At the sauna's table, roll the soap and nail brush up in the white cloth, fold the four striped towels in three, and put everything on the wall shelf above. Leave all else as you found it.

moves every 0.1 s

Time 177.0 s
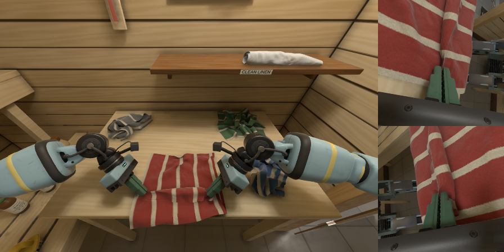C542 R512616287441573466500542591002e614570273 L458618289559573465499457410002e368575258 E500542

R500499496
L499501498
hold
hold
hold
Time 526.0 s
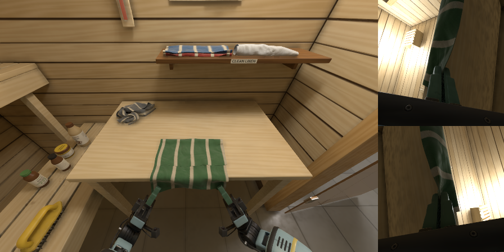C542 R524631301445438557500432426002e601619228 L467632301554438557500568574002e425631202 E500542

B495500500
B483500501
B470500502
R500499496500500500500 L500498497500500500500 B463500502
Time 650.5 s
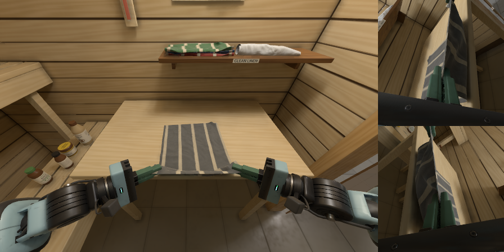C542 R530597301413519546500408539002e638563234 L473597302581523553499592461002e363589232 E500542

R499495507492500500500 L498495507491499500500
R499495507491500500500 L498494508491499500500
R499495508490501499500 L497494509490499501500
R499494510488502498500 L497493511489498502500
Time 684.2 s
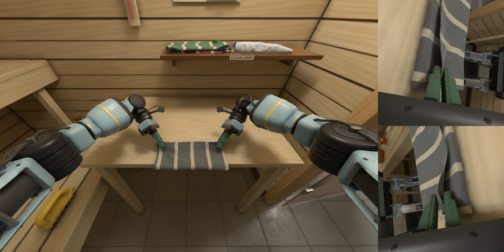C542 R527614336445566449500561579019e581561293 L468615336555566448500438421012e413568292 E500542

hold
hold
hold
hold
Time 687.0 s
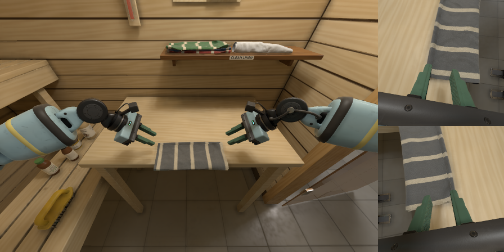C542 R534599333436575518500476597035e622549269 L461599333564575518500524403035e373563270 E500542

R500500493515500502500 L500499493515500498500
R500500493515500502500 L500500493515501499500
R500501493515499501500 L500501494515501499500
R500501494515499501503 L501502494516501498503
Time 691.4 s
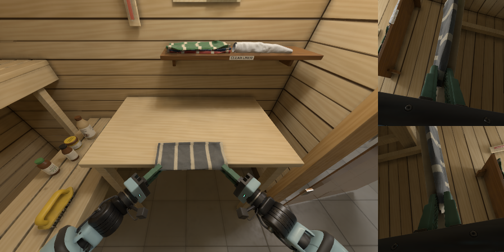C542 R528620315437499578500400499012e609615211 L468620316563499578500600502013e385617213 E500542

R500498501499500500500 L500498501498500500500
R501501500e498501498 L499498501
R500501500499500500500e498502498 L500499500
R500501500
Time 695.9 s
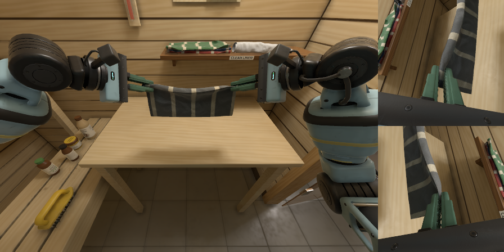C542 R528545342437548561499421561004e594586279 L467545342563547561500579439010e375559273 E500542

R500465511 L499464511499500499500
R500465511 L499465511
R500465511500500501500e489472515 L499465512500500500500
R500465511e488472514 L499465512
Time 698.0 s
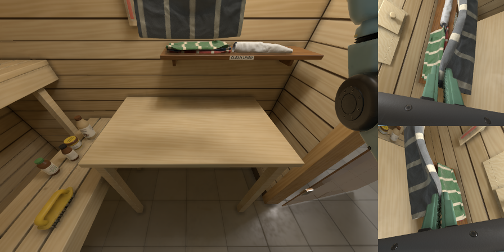C542 R527489363437548561500421561004e576530293 L466489363563547561500579439010e403521286 E500542

B503499500
B513498500
B526496500
B539493499
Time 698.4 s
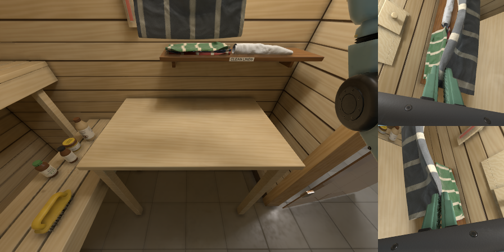C542 R527489362437548562500421561004e576530295 L466489362563547562500579439010e403521288 E500542

B549491499
R501502503 B557490499
B561489500
B561489500
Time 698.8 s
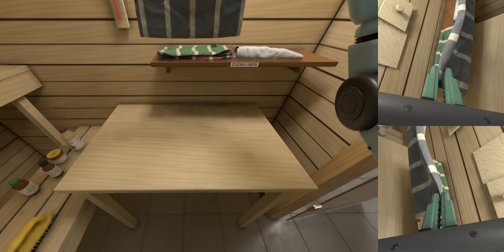C542 R527489363437548561500421561004e576530293 L466489363563547561500579439010e403521287 E500542

B557490499
B550491499
B541493500
B530495500
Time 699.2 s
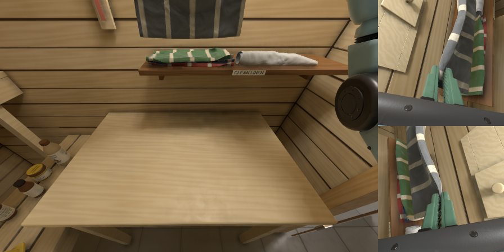C542 R527490363437548561500421562004e576530293 L466490363563548561500579438010e403521286 E500542

B517497500
hold
hold
hold
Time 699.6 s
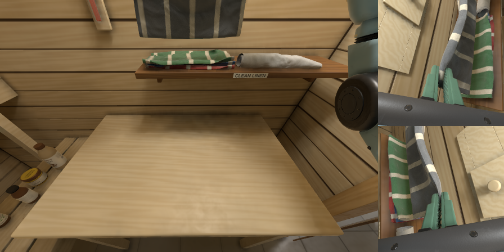C542 R527489363437548561500421561004e576530293 L466489363563548561500579439010e403521286 E500542

hold
hold
hold
hold
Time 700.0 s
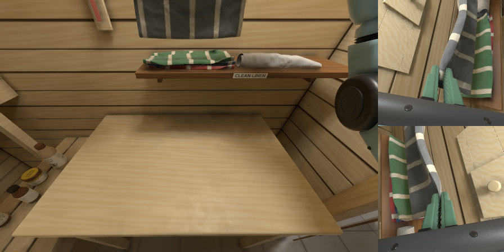C542 R527490363437548561500421562004e576530293 L466490363563548561500579439010e403521286 E500542

hold
hold
hold
hold
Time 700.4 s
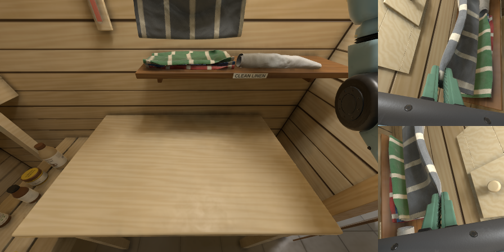C542 R527490363437548561500421561004e576530293 L466489363563548561500579439010e403521286 E500542

hold
hold
hold
hold
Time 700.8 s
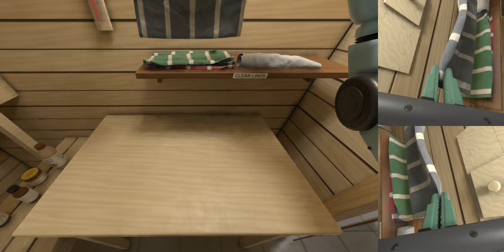C542 R527489363437548561500421561004e576530293 L466489363563547561500579439010e403521286 E500542

hold
hold
hold
hold
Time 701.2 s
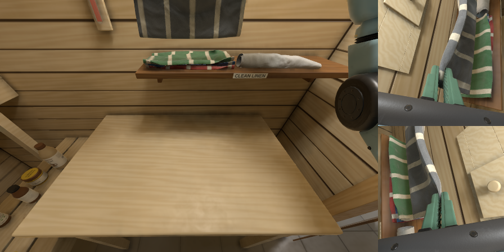C542 R527489363437548561500421561004e576530293 L466489363563547561500579439010e403521286 E500542

hold
hold
hold
R500501505 L500501505
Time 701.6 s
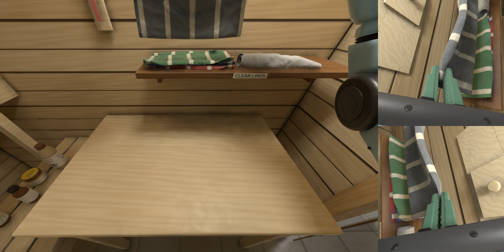C542 R527489363437548561500421561004e576530293 L466489363563547561500579439010e403521286 E500542

R500502510501500500500 L500501510501500500500
R500503516 L500503516502500500500
R500504521502500500500 L499504520502500500500
R499505522502500500500 L499505522502500500500
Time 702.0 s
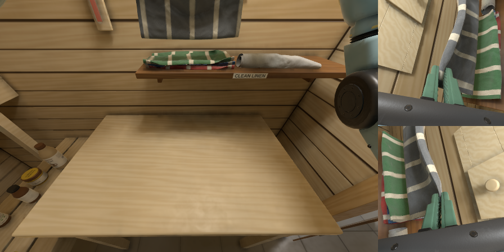C542 R527490368437547562499420561004e574528293 L466490368563547562500580440010e407521288 E500542

R499506522502500500500 L499506521502499500500
R499506521503500501500 L500507520502499500500
R500507520 L500507520502500500500
R500509520502500500500 L500508520503500500500
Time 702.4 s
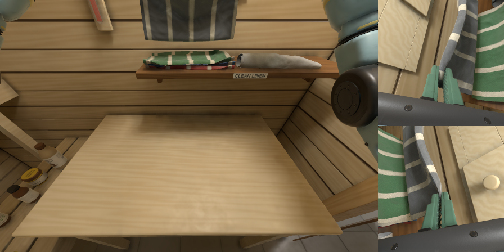C542 R526494378437545563500418557004e572527293 L466494378563545563500582442010e412521289 E500542

R500508520503500500500 L500508520
R499510521503500500500 L500509521503500500500
R500511521503501500500 L500509522504500500500
R500512519504501500500 L500512520504499500500
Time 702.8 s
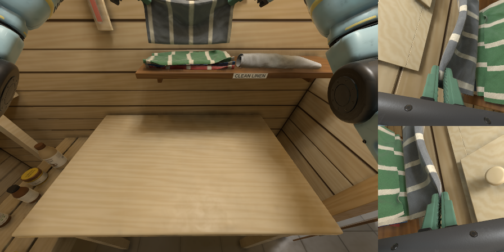C542 R526497386437542565499416554004e568525293 L466497386563542565500584446010e418520291 E500542

R500513516504500500500 L500514516504499500500
R500516509503500500500 L499516509503500500500
R500518503 L499518503
R501517500 L500516500
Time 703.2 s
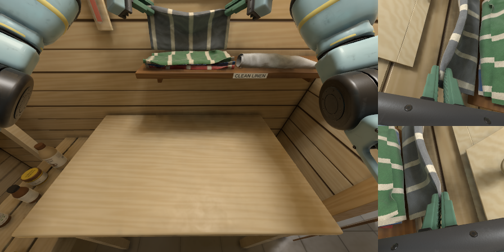C542 R526504392437539567500413550004e569531295 L466504391563539567500586450010e417526292 E500542

R500512499 L501513499
R501506499 L500507498
R500502499
R500500499
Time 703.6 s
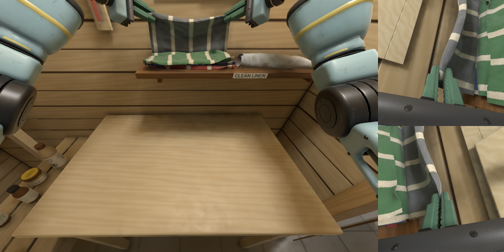C542 R526508391437539567500413550004e571535295 L466508391563539567500587450010e414530293 E500542

hold
hold
hold
hold
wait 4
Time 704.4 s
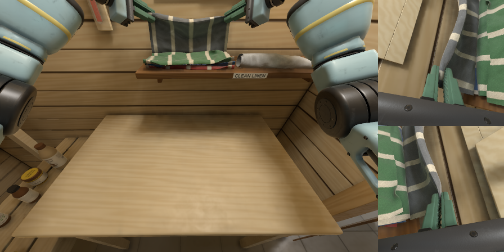C542 R526508391437539567500413550004e571535295 L466508391563539567500586450010e414530293 E500542

R500500496 L500501496
R500501491e503512501 L500501492e487503497
R501503485499500500500 L499503486499500500500e482506497
R500505482498500500500 L499504482498500500500
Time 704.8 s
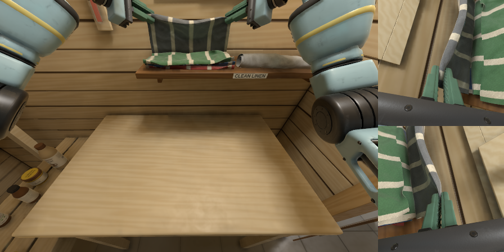C542 R526509386437539567500414551004e572540296 L466509386563540567500586449010e410531292 E500542

R501506481498500500500 L499507481
R500507481498500500500 L500507481498500500500
R500508482 L500508482
R500509483 L500509483
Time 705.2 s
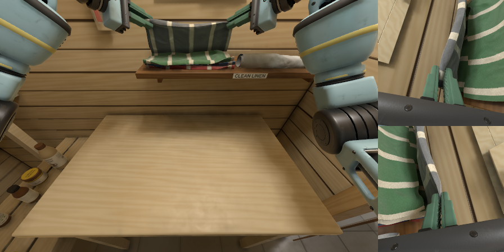C542 R526512378437541566500415552004e577547295 L466512378563541566500585447010e402537290 E500542

R500511484 L500511484
R500512484 L500513485
R500514484 L500514485
R501514485 L500514485
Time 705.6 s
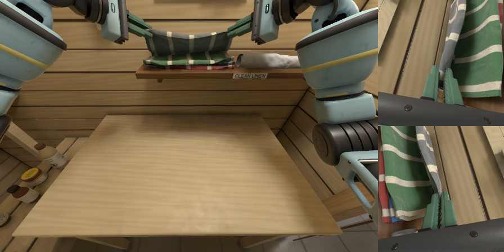C542 R526517372437541566500415552004e582556294 L466517373563541566500585447010e395542288 E500542

R501514486e505519496 L500514485
R500514486 L501515486
R499515486 L500515486
R500515487 L500515487
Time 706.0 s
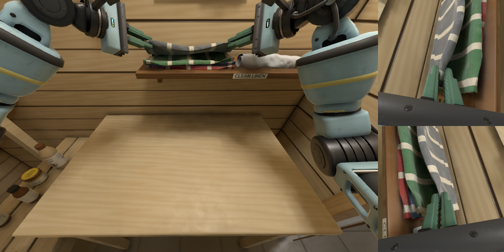C542 R526524365437541566500415552004e584564292 L466524365563541566500585447010e390548285 E500542

R500512490 L500512489e490505494
R500508493 L500508493
R500504496 L500504496
hold
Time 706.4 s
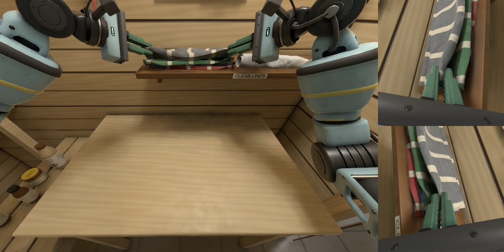C542 R526527363437541566500415553004e586568290 L466527363563541566500585447010e387550283 E500542

hold
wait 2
L500500500
R500500500500500500515 L500500500500499500512
hold
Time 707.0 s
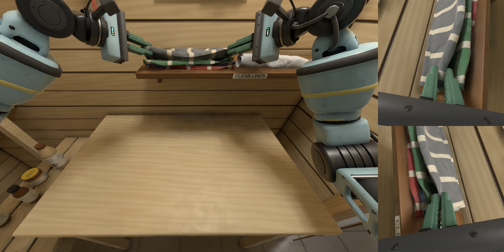C542 R526527363437541566500415553006e586568290 L466527363563541566500585447019e387550283 E500542

hold
hold
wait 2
R503499497 L496499497
R505498492 L492497493
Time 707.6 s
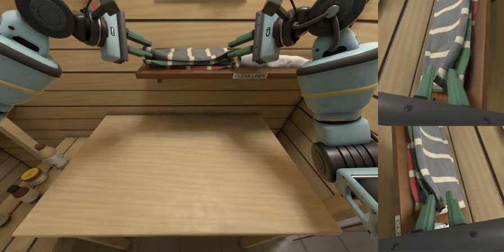C542 R527527362437541566500415553019e586568290 L465527362562541567501585447022e386550282 E500542

R507497486 L488494488500501500500
R508496482 L486493484
R508497481 L487495482
R506497481500500500505 L491497480500501501504
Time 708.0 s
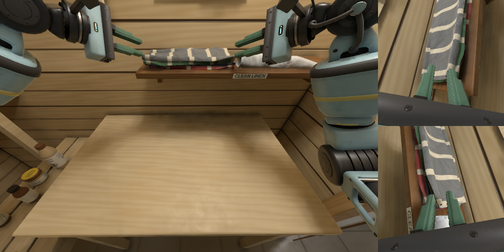C542 R530525355437541566500415553019e590569288 L460524356563541566500585447022e381550279 E500542

R503499480 L496498480
R501500479500500500511e504506497 L499499480500500500508
R500500478e503506497 L500500479
R500500479500500500503e504504497 L500500478
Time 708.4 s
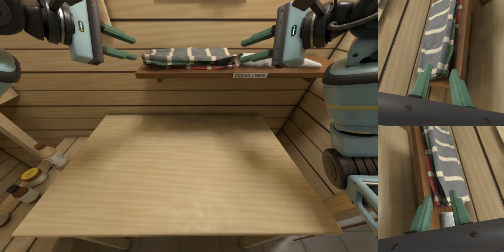C542 R531525346437541566500415552030e593571286 L459524347563541566500585447031e376550275 E500542

R500499482 L500500482
R500501487 L500501487
R500500494 L500500493
L500500498500500500503
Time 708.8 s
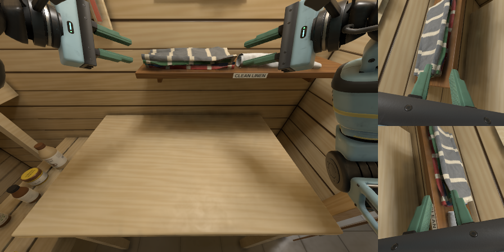C542 R531525340437541566500415552033e594572285 L458524341563541566500585447031e374550273 E500542

hold
hold
R499500499
hold
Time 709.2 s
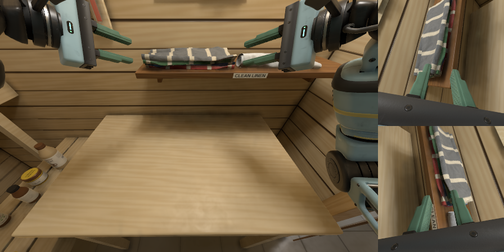C542 R531525340437541566500415552033e594572285 L459524341563541566500585448034e374550272 E500542

R500500500
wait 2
B499500500
B492500500
B479500500
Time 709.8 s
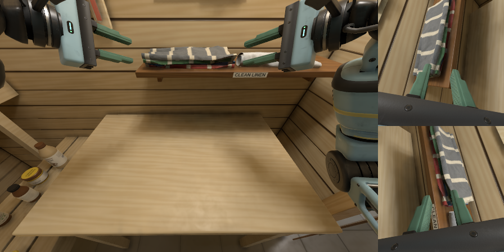C542 R531525340437541566500415553033e594571285 L459524341563541566500585447034e374550272 E500542

B464500499
B451500499
B443500499
B441500499
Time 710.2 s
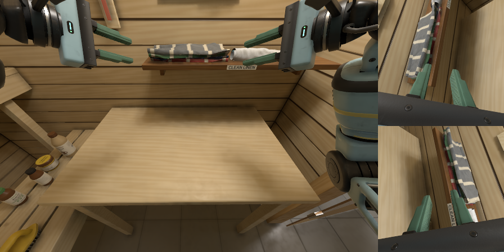C542 R531525340437541566500415552033e594572289 L459524341563541566500585448034e374550276 E500542

B445500499
B452500500
B463500500
B476500500
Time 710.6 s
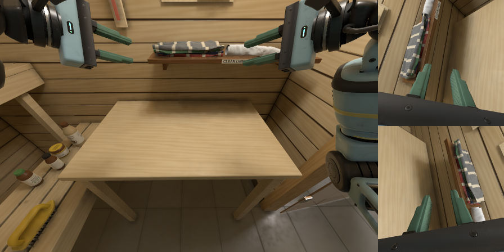C542 R531524340437540566500415552033e594572288 L459523341563541566500585448034e374550275 E500542

hold
hold
hold
L500501501
